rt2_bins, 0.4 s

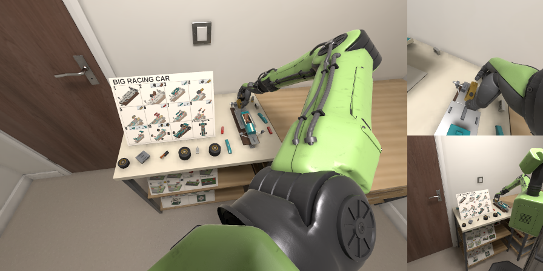R 495 -599 72, 14 21 -97, 86 -51 1, 40, tips 15 8 124, 15 84 125, 6 43 74, -10 40 66. Base. Head -38 52. Camera 109 -47 597, 48 -38 -79, -61 -79 0

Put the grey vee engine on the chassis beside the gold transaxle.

0 128 128 162 128 128 128 150 128 129 128 128 128 128 128 128 128 128 128 128 128 128 128 128 128
